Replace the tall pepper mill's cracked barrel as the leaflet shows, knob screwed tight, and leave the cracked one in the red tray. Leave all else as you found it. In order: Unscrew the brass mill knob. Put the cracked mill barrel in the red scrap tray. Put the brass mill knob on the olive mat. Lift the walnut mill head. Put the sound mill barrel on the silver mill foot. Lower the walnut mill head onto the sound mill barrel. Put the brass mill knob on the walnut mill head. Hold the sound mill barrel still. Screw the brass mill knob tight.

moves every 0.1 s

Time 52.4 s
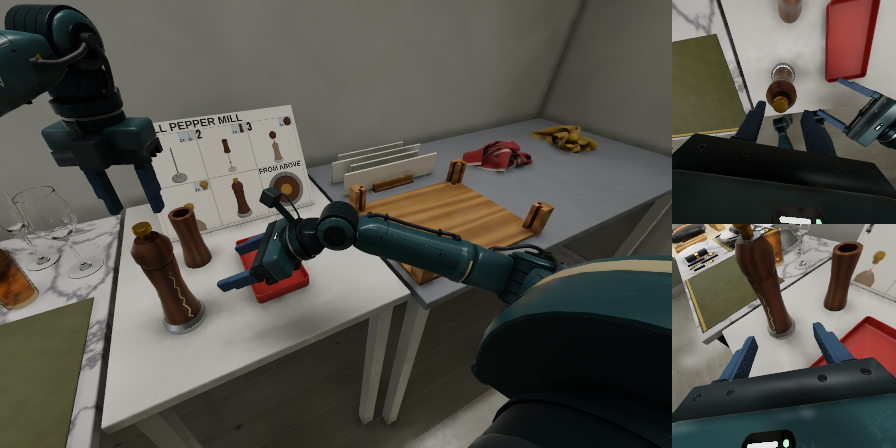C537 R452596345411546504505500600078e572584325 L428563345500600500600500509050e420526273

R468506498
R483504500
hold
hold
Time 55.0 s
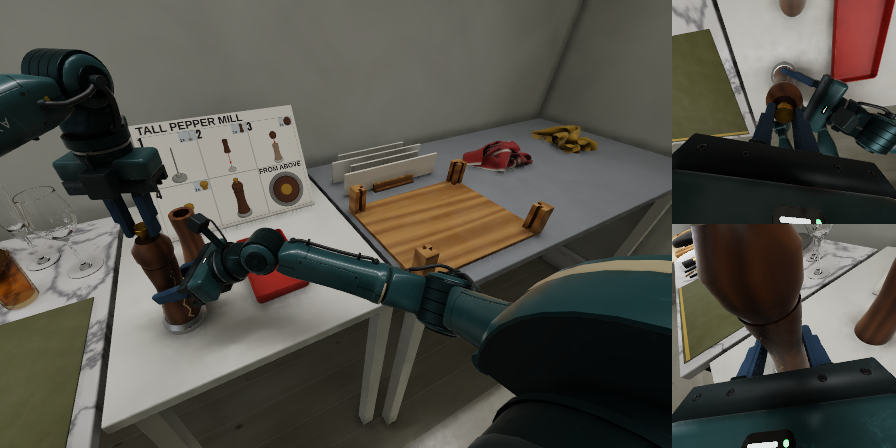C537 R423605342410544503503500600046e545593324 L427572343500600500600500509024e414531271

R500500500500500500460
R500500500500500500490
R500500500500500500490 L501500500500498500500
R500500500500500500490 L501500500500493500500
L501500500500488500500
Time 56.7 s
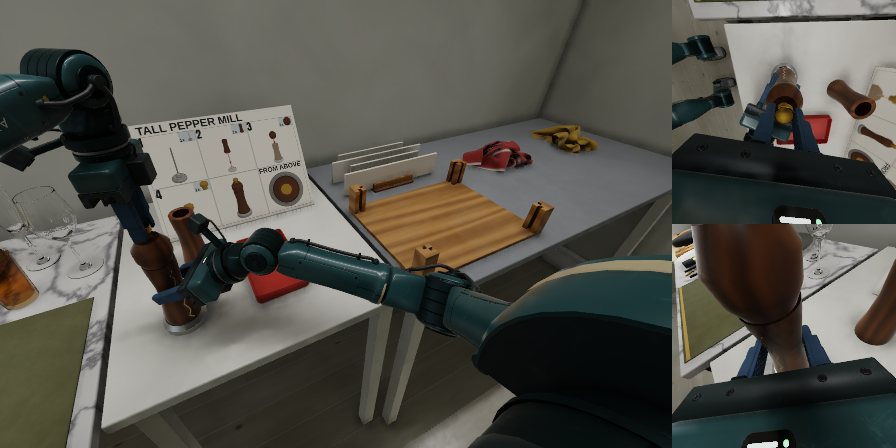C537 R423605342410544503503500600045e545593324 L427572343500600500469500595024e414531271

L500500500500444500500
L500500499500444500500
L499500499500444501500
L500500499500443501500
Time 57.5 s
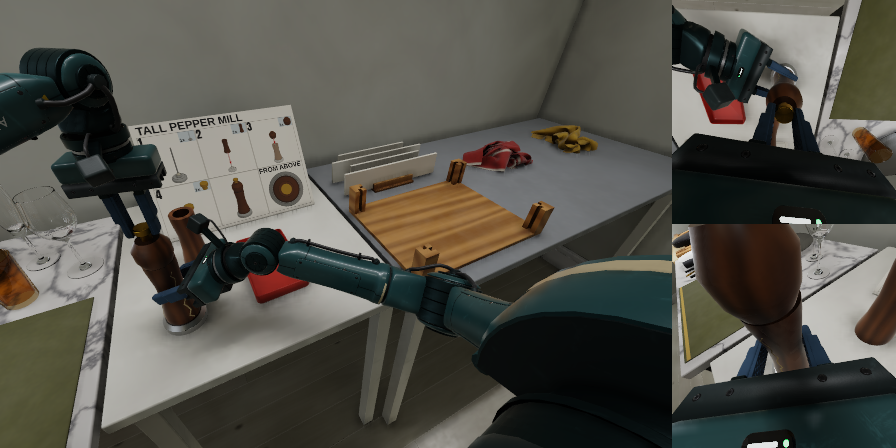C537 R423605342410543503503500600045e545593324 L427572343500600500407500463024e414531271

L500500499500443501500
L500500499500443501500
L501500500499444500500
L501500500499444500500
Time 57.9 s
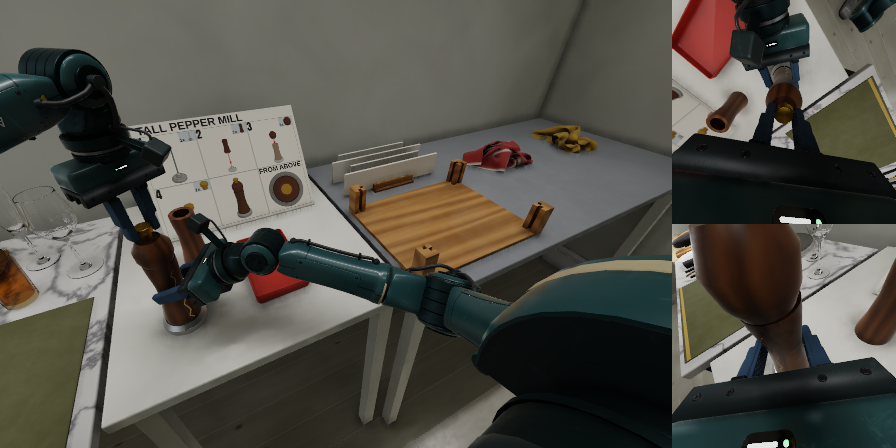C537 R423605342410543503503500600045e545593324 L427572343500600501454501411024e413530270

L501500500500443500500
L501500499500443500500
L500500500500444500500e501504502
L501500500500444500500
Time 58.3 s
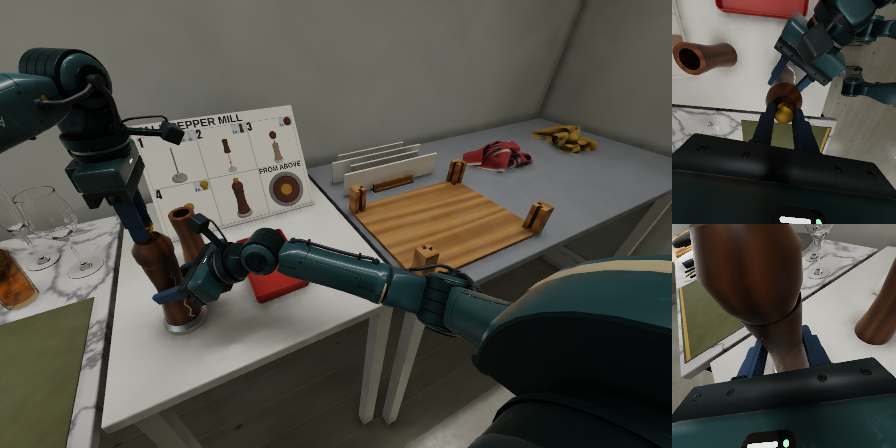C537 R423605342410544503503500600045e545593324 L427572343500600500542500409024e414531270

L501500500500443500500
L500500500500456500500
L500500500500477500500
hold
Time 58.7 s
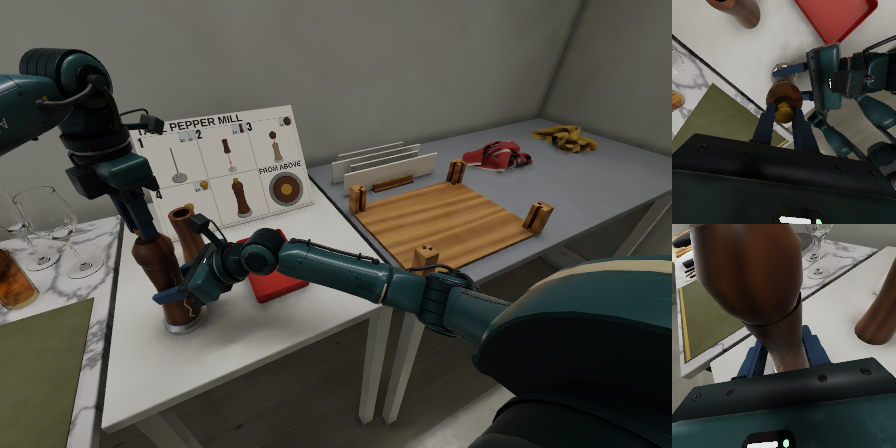C537 R423605342410544503503500600045e545593324 L427572343500600500586500448024e414531271

L500500500500499500500
hold
hold
L500500500500514500510
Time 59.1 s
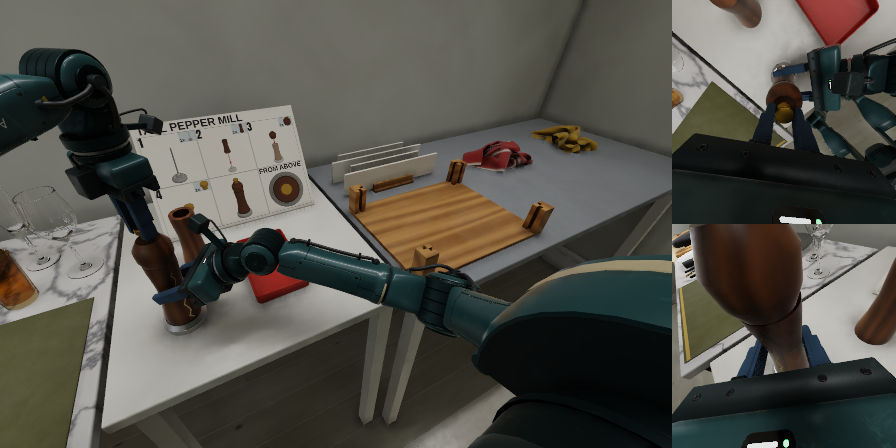C537 R423605342410544503503500600045e545593324 L427572343500600500586500449024e413531271

L500500501500530500500
L500500500499544500500
L500500500499552500500
L500500500500557500500
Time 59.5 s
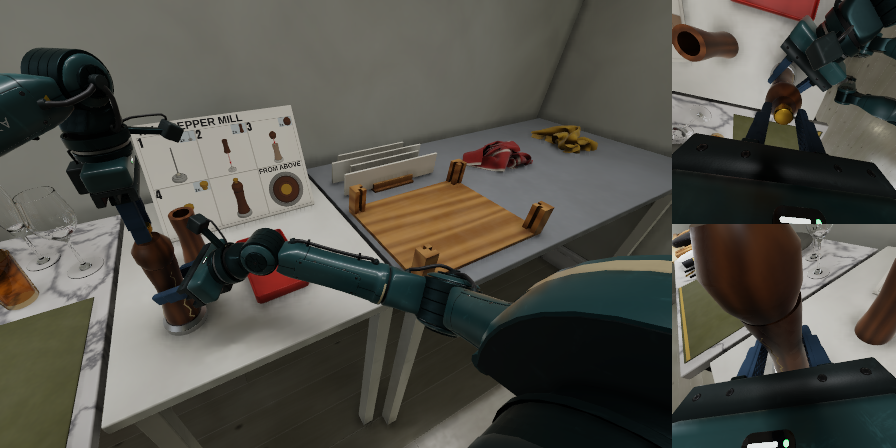C537 R423605342410544503503500600045e545593324 L427572343500600500537500407034e414531271

L500500500500558499500
L500500500500557499500
L500500500500557500500
L500500500500558500500
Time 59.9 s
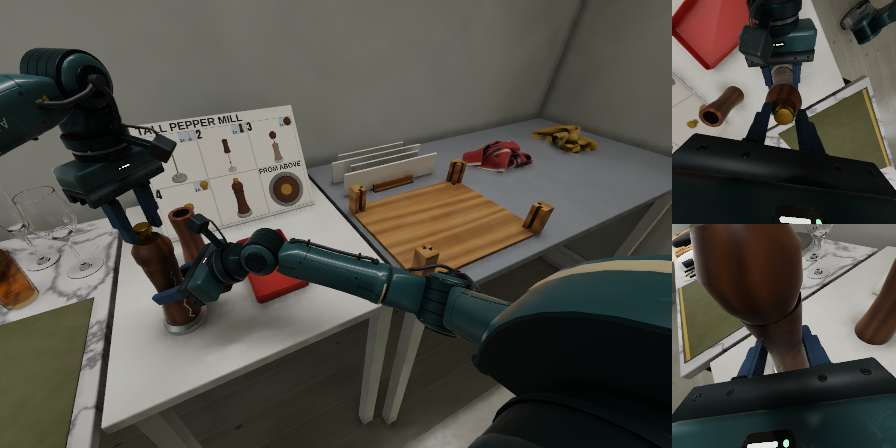C537 R423605342410544503503500600045e545593324 L427572343500600500466500406034e414531271

L500500500500558500500
L500500500500558500500
L500500500500558500500
L500500500499558499500
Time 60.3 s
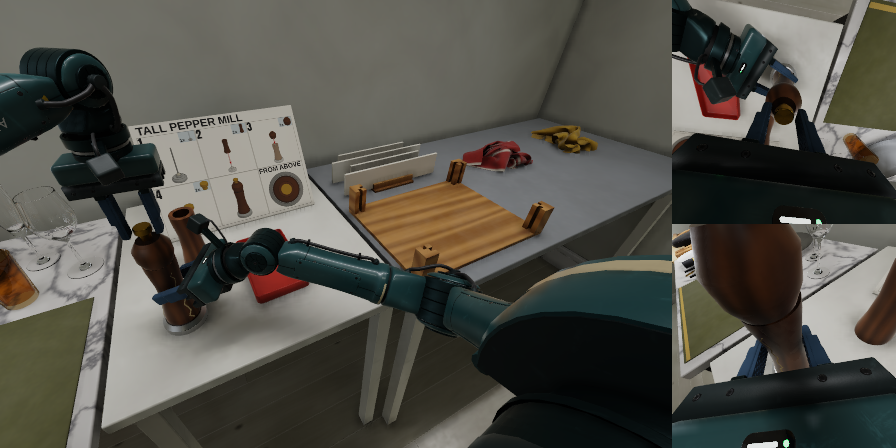C537 R423605342410544503503500600045e545593324 L427572343500600500404500473034e413531270

L500500500499558499500
L500500500500557500500
L500500500500557500500
L500501500500558499500
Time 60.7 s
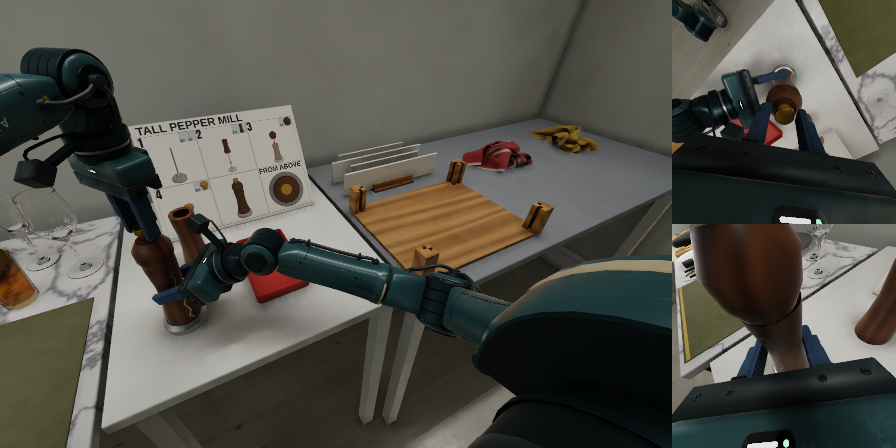C537 R423605342410544503503500600045e545593324 L427572343500600500410500544034e414531271

L500501500500558499500
L499500500500558500500
L500500500500557500500
L501500500500558500500
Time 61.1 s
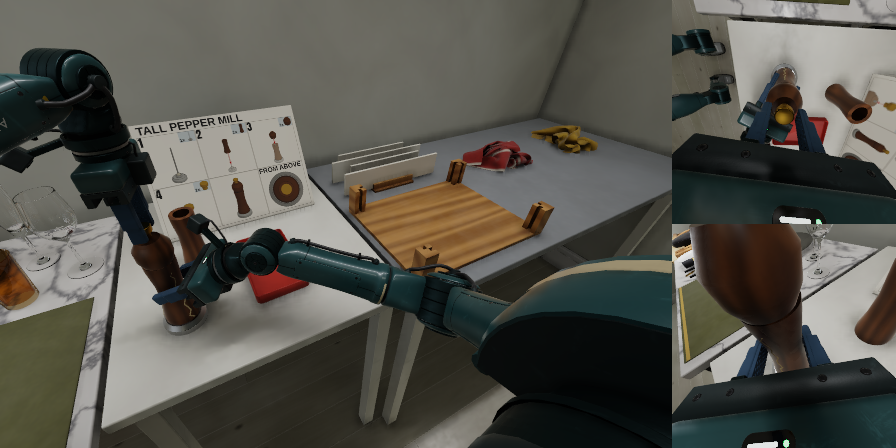C537 R423605342410544503503500600045e545593324 L427572343500600500482500598034e414531270

L500500500499558499500
L500500500499557499500
L500500500500557500500
L500500500500558500500
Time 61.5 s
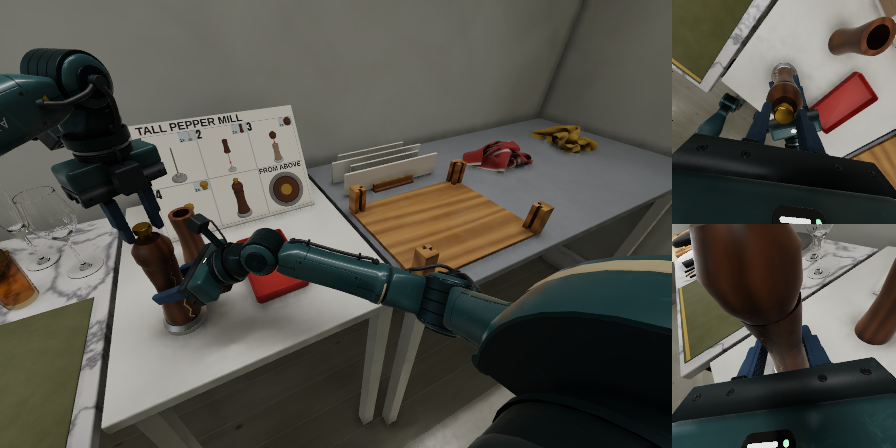C537 R423605342410544503503500600045e545593324 L427572343500600500561500580034e414531271

L499500500500558500500
L501500500500558499500
L500500500500554499500
L500500500500535500500
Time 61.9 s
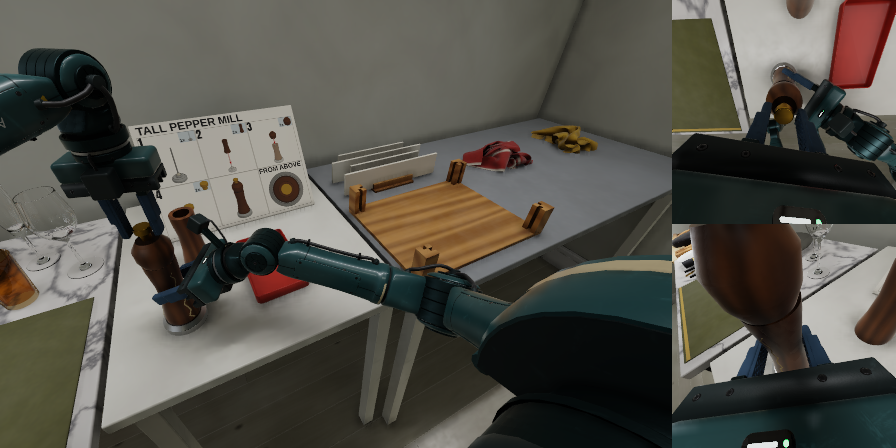C537 R423605342410544503503500600045e545593324 L427572343501600500599499514034e413531270

hold
L500500500500502500500
hold
hold
L500500500500486501466
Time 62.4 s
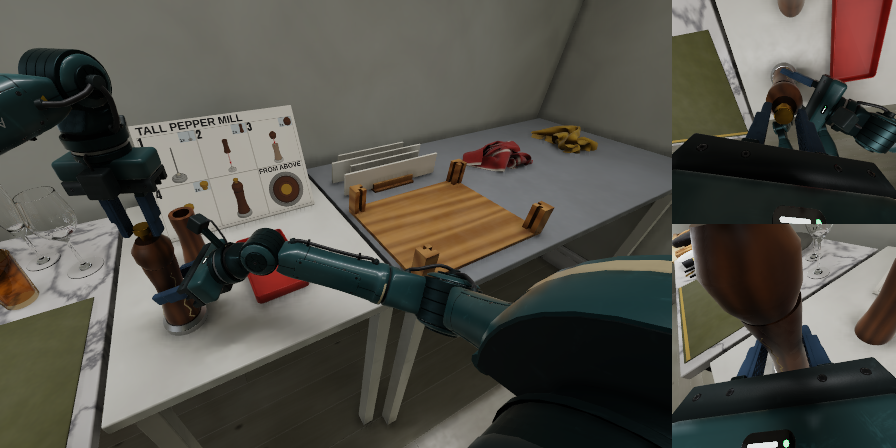C537 R423605342410544503503500600045e545593324 L427572343500600500600500509034e413531270

L500500500500471501500
L500500500500457500500
L500500500500448500500
L500500500500443500500
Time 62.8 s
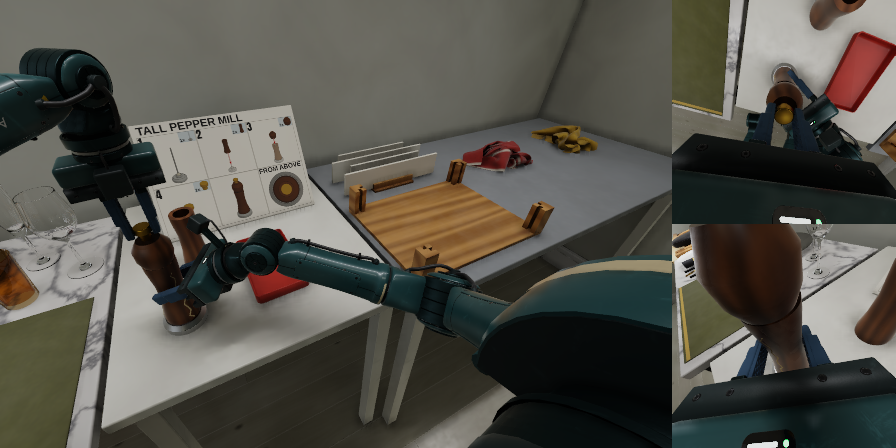C537 R423605342410544503503500600045e545593324 L427572343500600500579500561024e414531271

L500500500500442500500
L500500500500441500500
L500500500500442501500
L500500500500443501500
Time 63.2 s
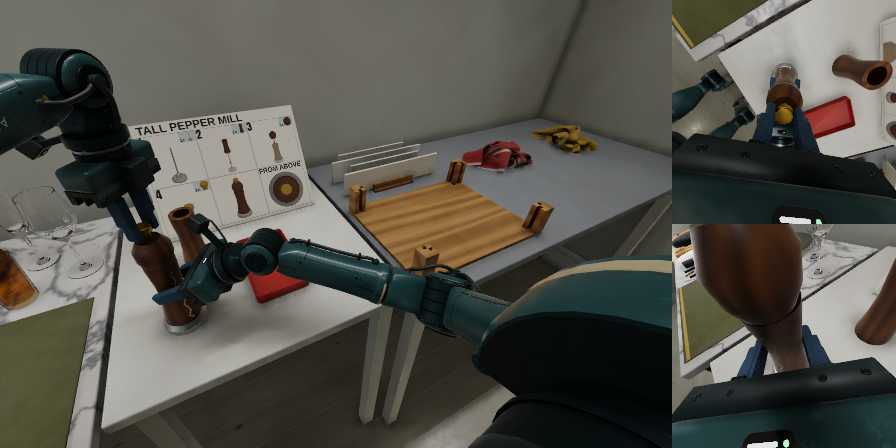C537 R423605342410544503503500600045e545593324 L427572343500600500508500600024e414531271

L500500500500442501500
L500500500500443500500
L500500500501442500500
L500500500500442501500
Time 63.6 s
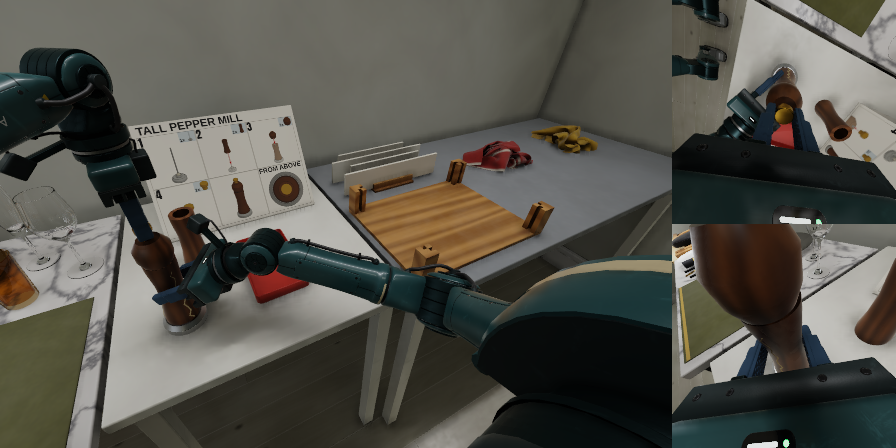C537 R423605342410544503503500600045e545593324 L427572343500600500432500573024e414530271

L500500500500442501500
L500500500500443501500
L500500500501442501500e499503501
L500500500500442501500
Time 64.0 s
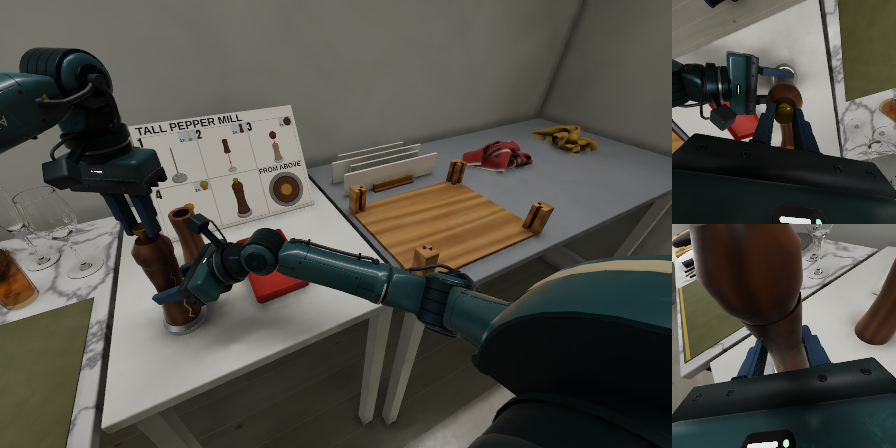C537 R423605342410544503503500600045e545593324 L427572343501600500400501498024e414531271

L500500500500442501500
L500500499500442501500
L500500499500442501500
L500500500500442501500
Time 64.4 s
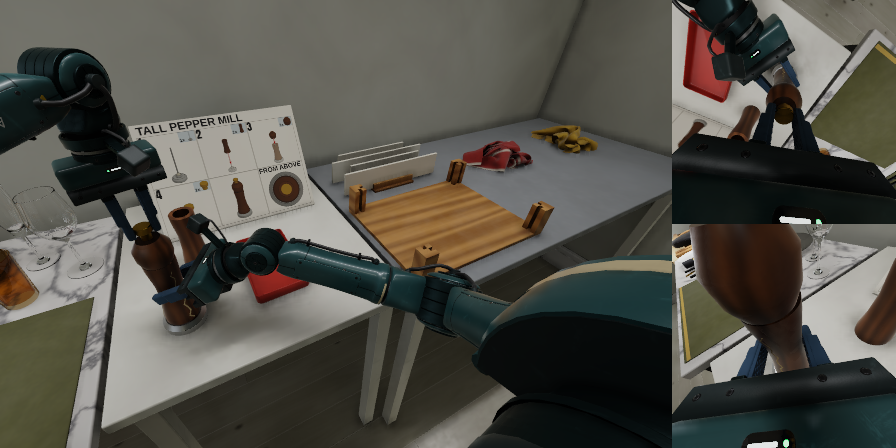C537 R423605342410544503503500600045e545593324 L427572343501600501434501425024e413531270

L500500500499442501500
L500500500499443501500
L500500499499442501500
L500500499499442500500
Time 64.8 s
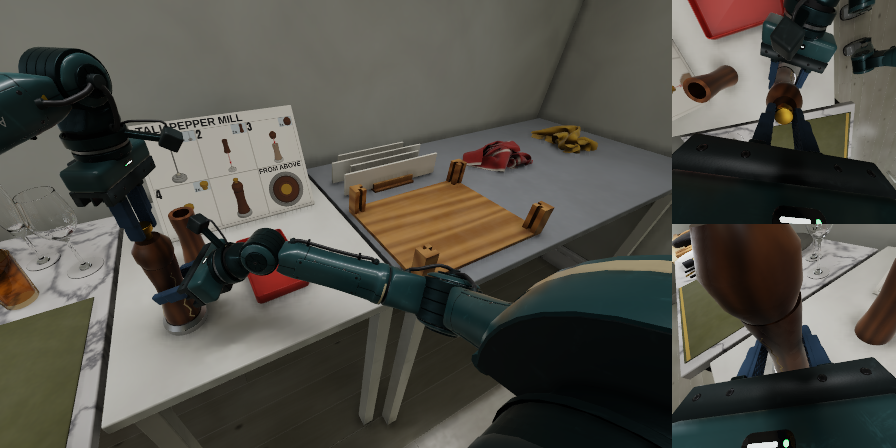C537 R423605342410544503503500600045e545593324 L427572343500600501511501401024e414531270

L500500499499442500500
L501500500499442500500
L501500500500446500500
L501500500500465500500
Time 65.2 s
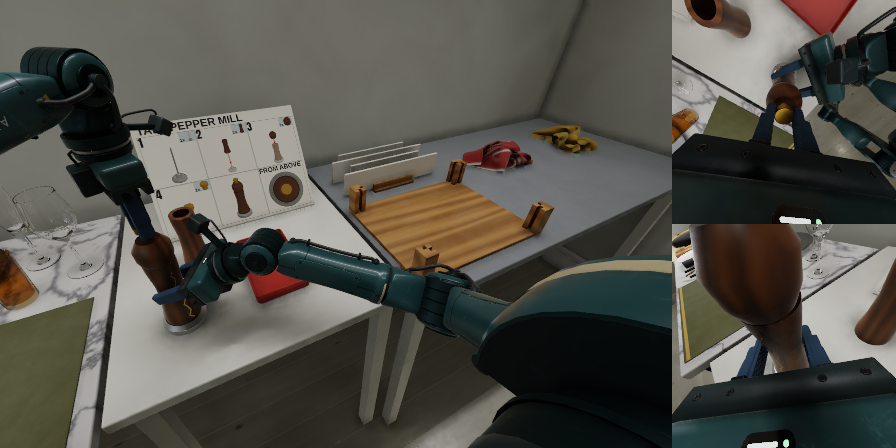C537 R423605342410544503503500600045e545593324 L427572343499600500580501440024e414531271

L500500500
hold
hold
L500500500500514500510
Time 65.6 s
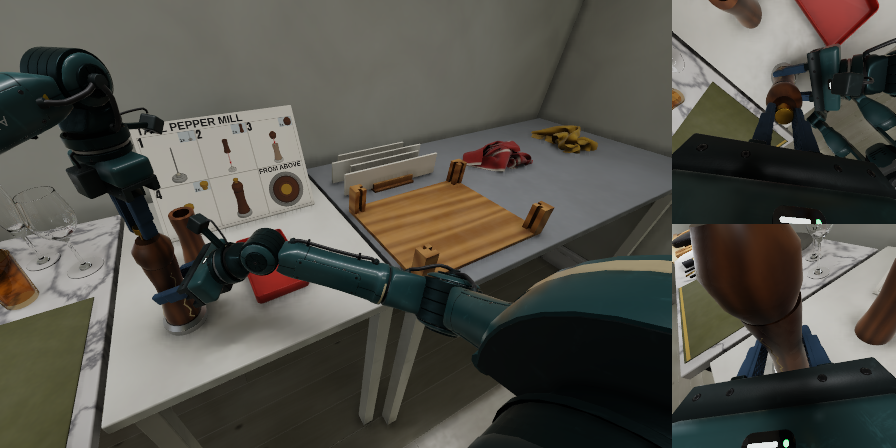C537 R423605342410544503503500600045e545593324 L427572343500600500587500450024e414530271

L500500500500529499500
L500500500499543499500
L500500500499552500500
L500500500500557500500
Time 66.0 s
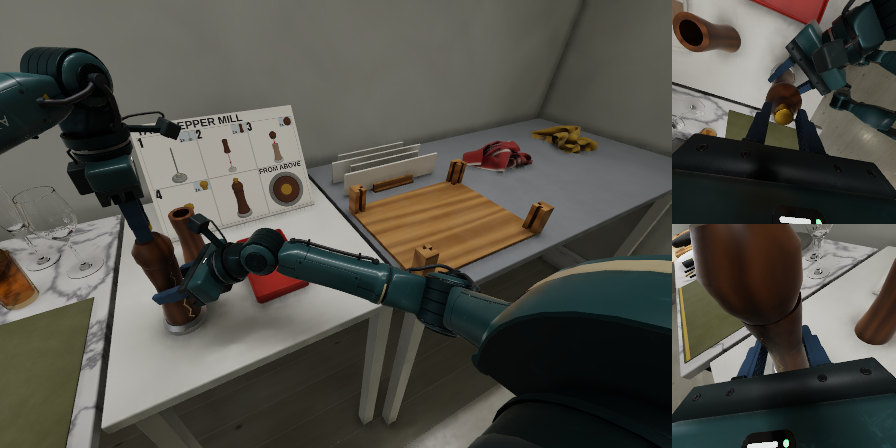C537 R423605342410544503503500600045e545593324 L427572343500600500555500416034e414530271

L500500500500558500500
L500500500500558499500
L500500500500557500500
L500500500500558500500
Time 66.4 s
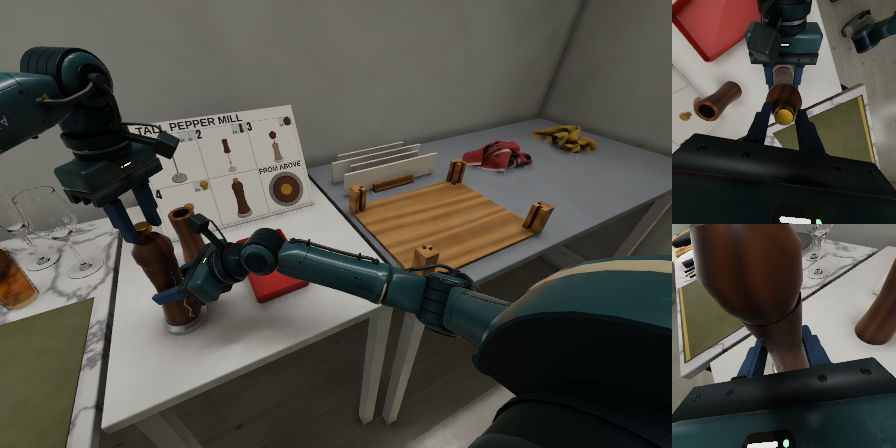C537 R423605342410544503503500600045e545593324 L427572343500600500465500406034e414530271

L500500500500558500500
L500500500500558499500
L500500500500558499500
L500500500500557500500
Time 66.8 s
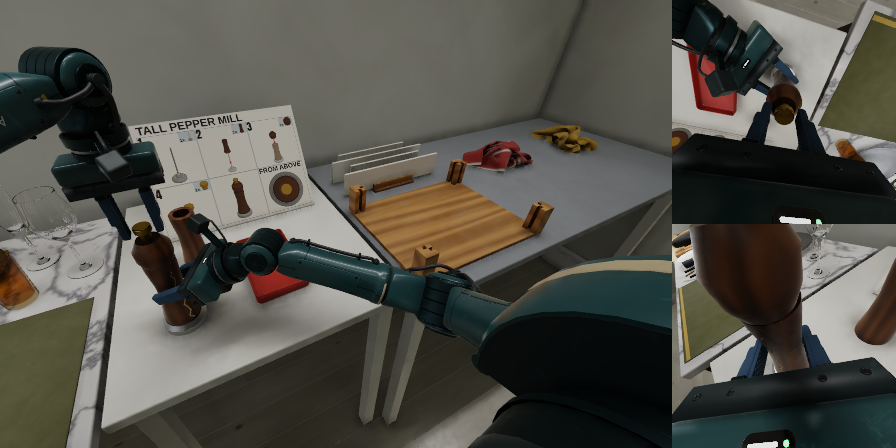C537 R423605342410544503503500600045e545593324 L427572343500600500407500463034e414531270

L500500500500558500500
L500500500500558500500
L500500500499557500500
L501500500499558500500
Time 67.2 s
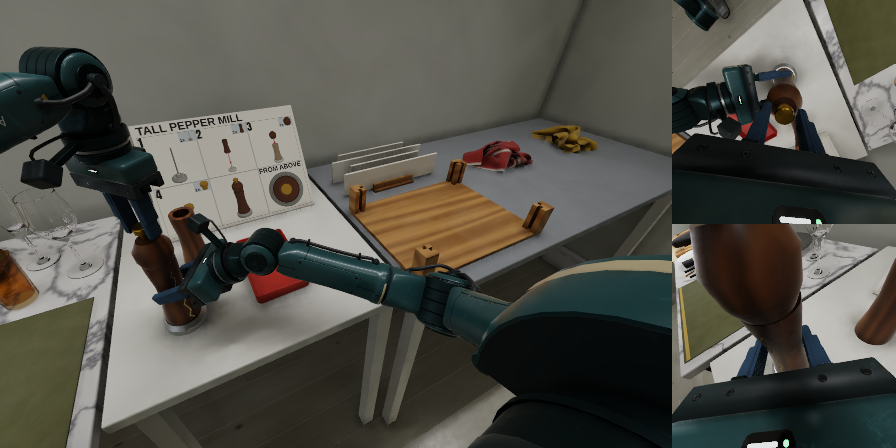C537 R423605342410544503503500600045e545593324 L427572343500600500410500543034e414530271

L501500500500559499500
L500500500500558499500
L499500500500557500500
L500500500500558500500
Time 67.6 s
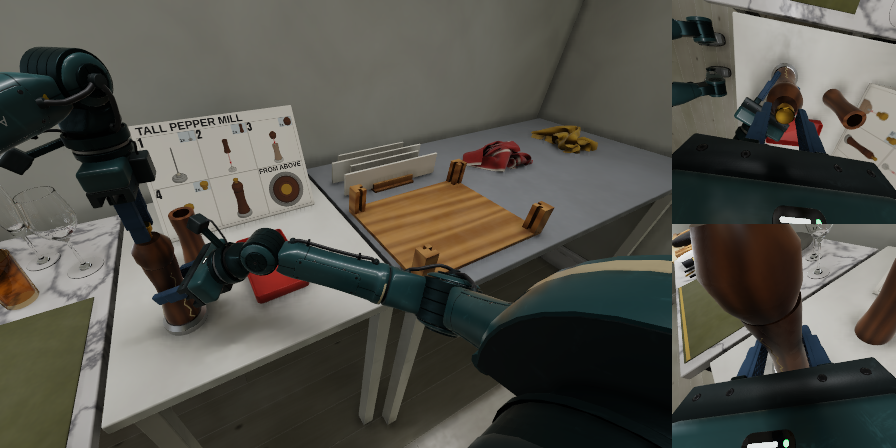C537 R423605342410544503503500600045e545593324 L427572343500600500471500596034e414530271

L500500500500559500500
L500500500499558499500
L500500500499557500500
L501500500500557500500
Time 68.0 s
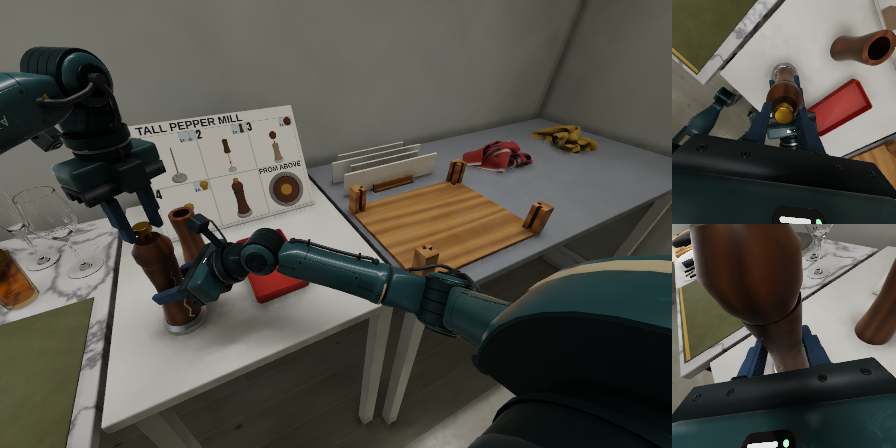C537 R423605342410544503503500600045e545593324 L427572343500600500552500585034e414530271

L500500499500558499500
L500500500499558499500
L500500500500554500500
L500500500500535500500
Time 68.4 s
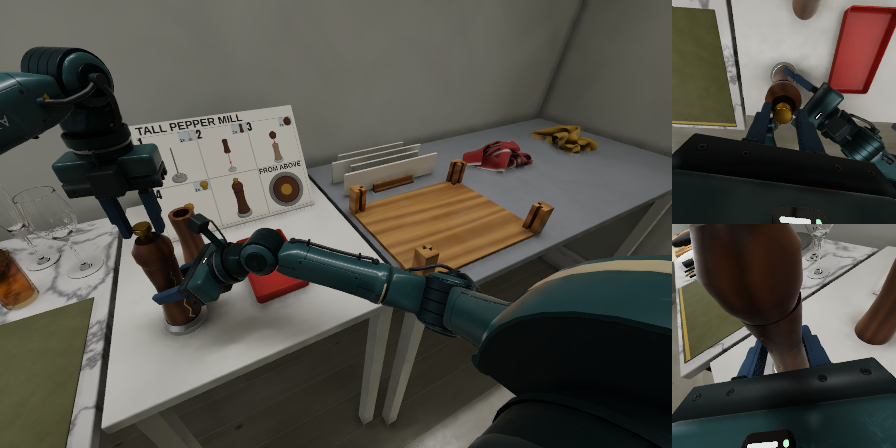C537 R423605342410544503503500600045e545593324 L428572343500600500598500520034e414530271

L499500500500513500500
hold
hold
L500500500500486500466
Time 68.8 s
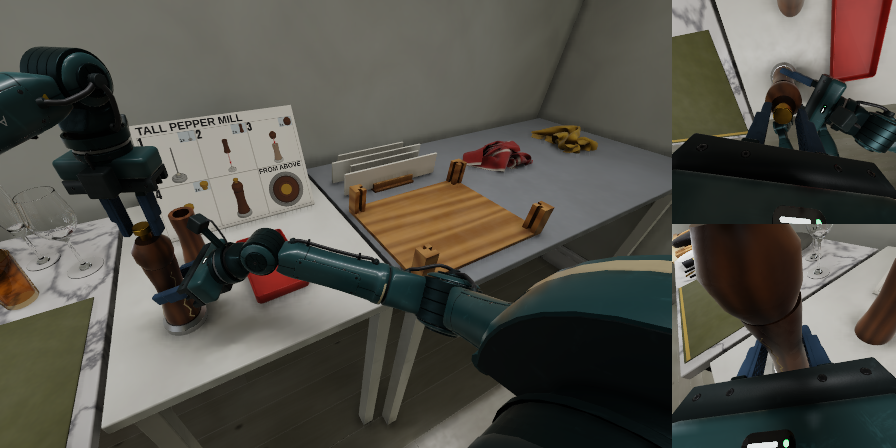C537 R423605342410544503503500600045e545593324 L427572343500600500600500508034e414531271

L500500500500471500500
L500500500500456500500
L501500500500447500500
L500500500500443501500
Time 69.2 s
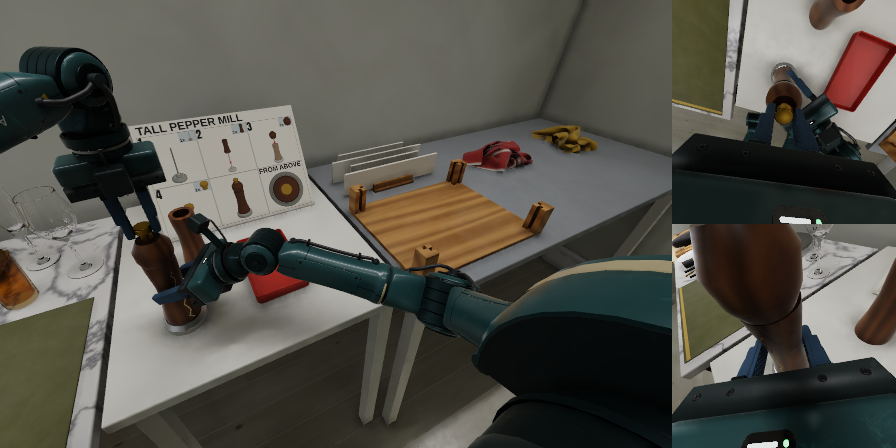C537 R423605342410544503503500600045e545593324 L427572343500600500579500561024e414530271

L500500500500443501500
L500500499500442500500
L500500499500442500500
L501500500500442500500
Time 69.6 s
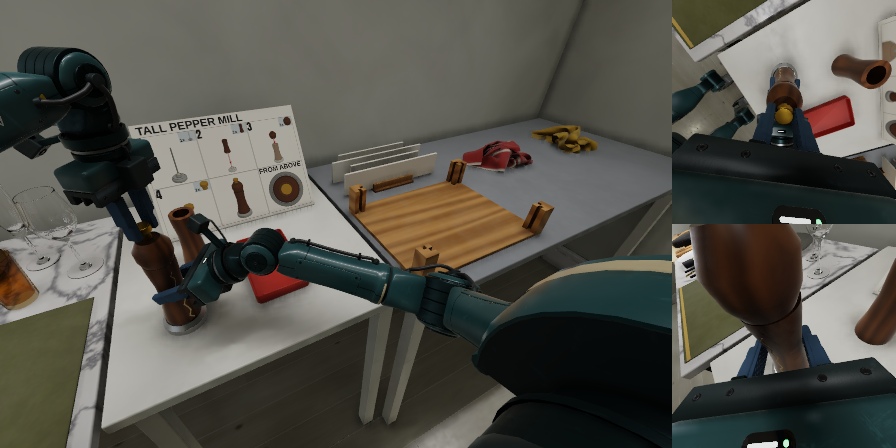C537 R423605342410544503503500600045e545593324 L427572343500600501509499600024e413530270

L501500500500442501500
L501500499500442501500
L501500499500442500500e500502501
L500500500500442500500
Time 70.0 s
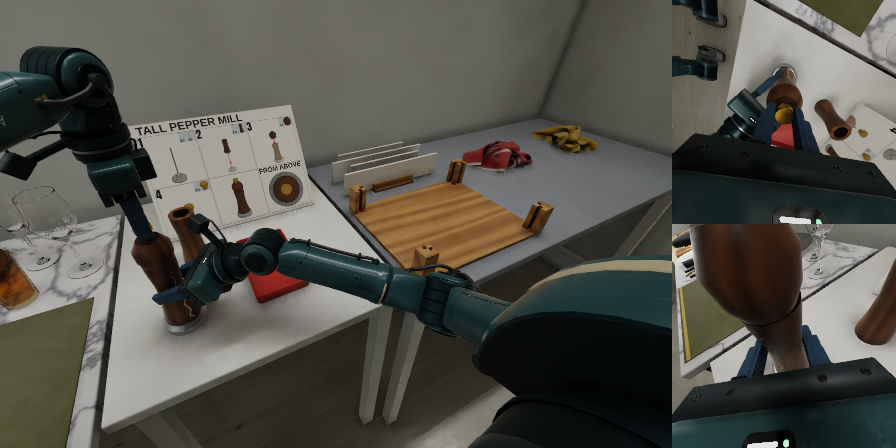C537 R423605342410543503503500600045e545593324 L427571343500600501432499573024e413530270

L500500500500442500500
L500500500500443500500
L500500499500442500500
L500500500500442500500
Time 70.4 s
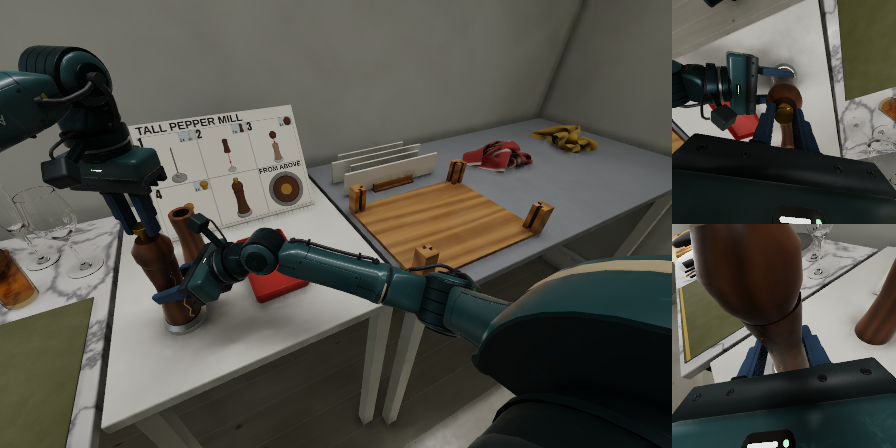C537 R423604342410544503503500600045e545593324 L427571343500600500400500510024e414530270

L501500500500442500500
L501500500500442501500
L501500499500442501500
L500500499500443500500
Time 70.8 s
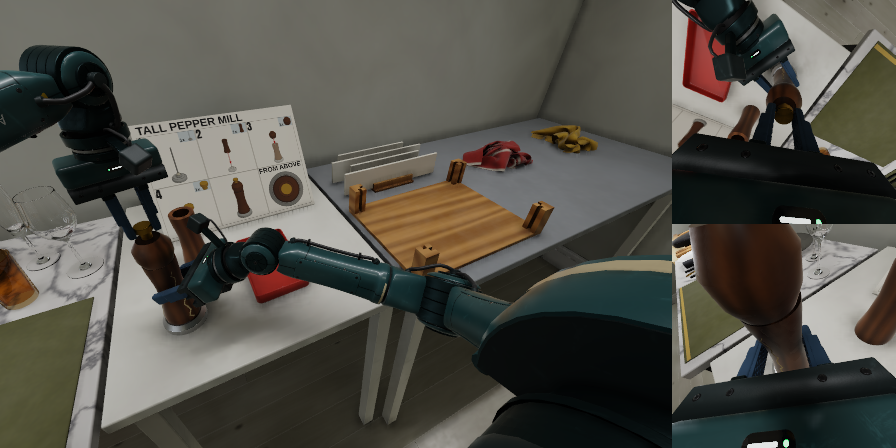C537 R423604342410543503503500600045e545593324 L427571343500600501427500432024e413530270

L500500500500442500500
L500500500499441500500
L501500500499442500500
L500500499499442500500
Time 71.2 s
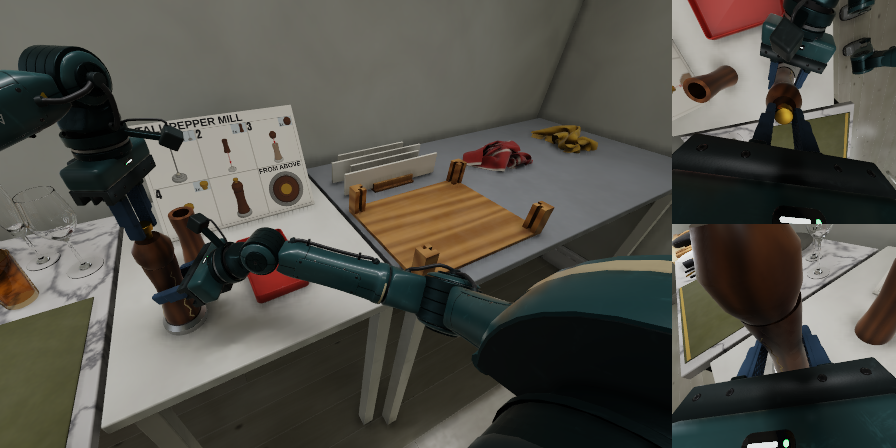C537 R423604342410544503503500600045e545593324 L427571343500600501501501400024e414530270

L500500499500442500500e500503502
L501500499500442500500
L501500500500446500500
L501500500499466500500
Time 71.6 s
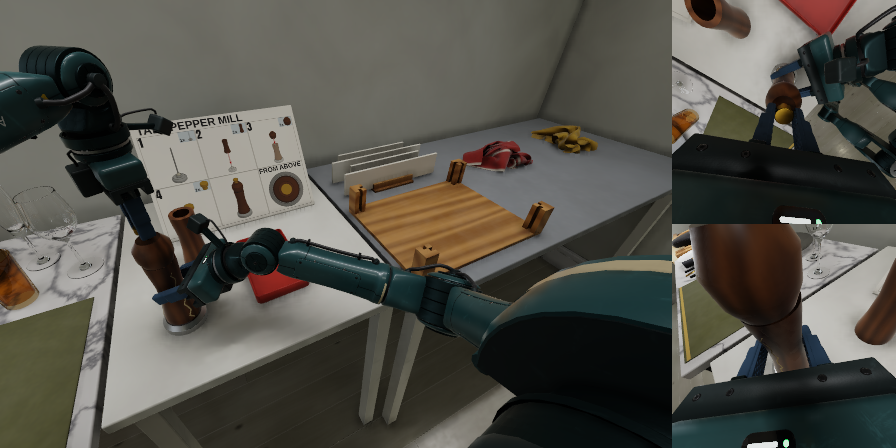C537 R423605342410544503503500600045e545593324 L427571343500600501580501440024e413531270

L500500500499486500500
hold
hold
L500500500500514499510
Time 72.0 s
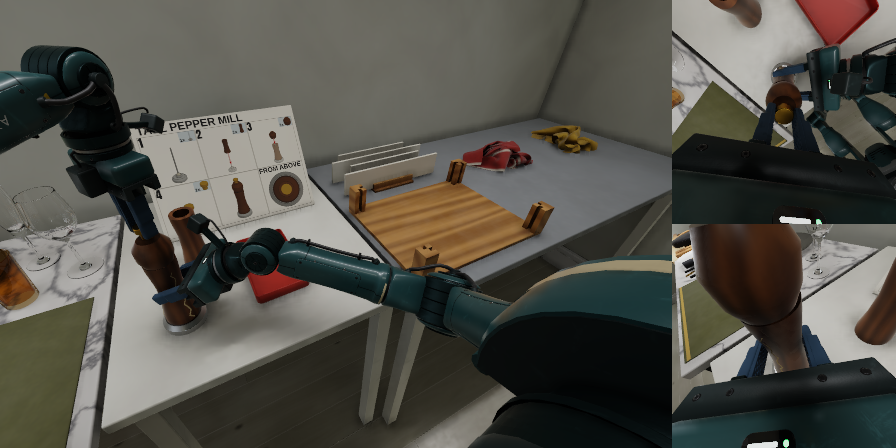C537 R423605342410544503503500600045e545593324 L427571343499600500587500450024e414531271

L500500500500530499500
L500500499500544499500
L500500499500552500500
L500500500500556500500
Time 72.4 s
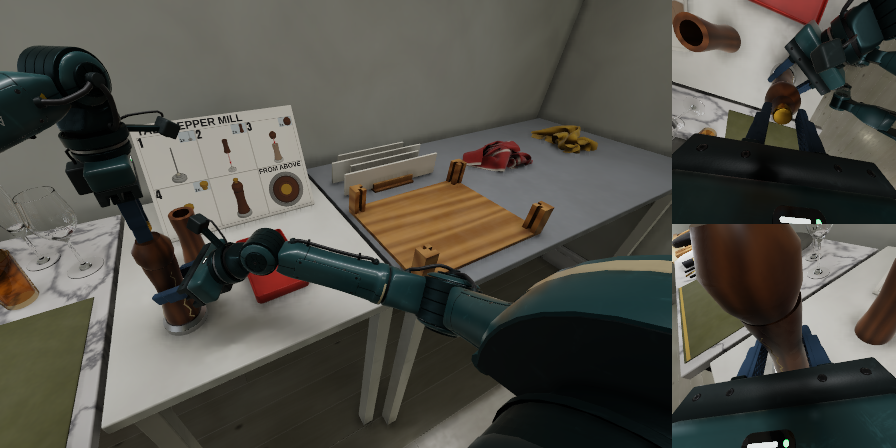C537 R423605342410544503503500600045e545593324 L427571343500600500546500411034e413531270

L500500501500558500500
L500500500499558500500
L500500500500558500500
L500500500500558500500
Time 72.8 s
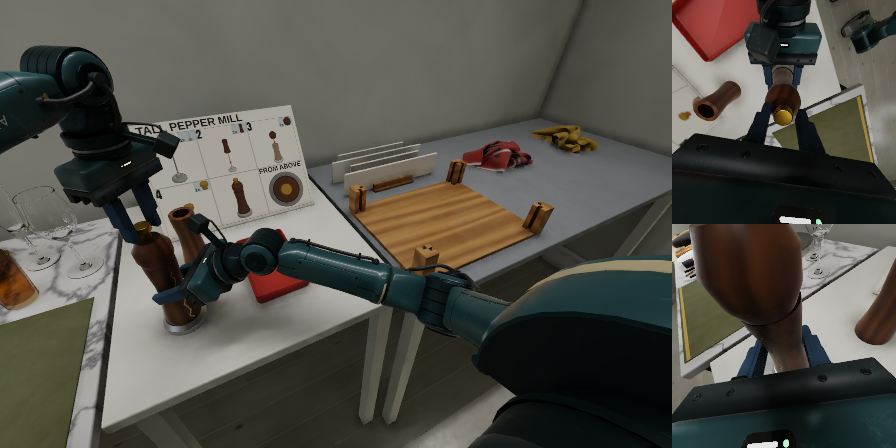C537 R423605342410544503503500600045e545593324 L427571343500600500465500406034e414531271

L499500500500558500500
L500500500500558500500
L500500500500557499500
L500500500499557499500
